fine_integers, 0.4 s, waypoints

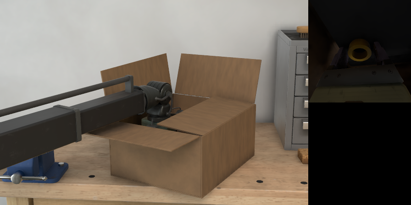R 791 -442 44, 0 0 -100, -44 -90 0, 70. Camera -601 -600 569, 96 12 -26, 12 -99 -2
79103,-44190,4439,30592,-7102,31,6962

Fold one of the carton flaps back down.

79100,-44202,14624,30614,-7115,29,6962
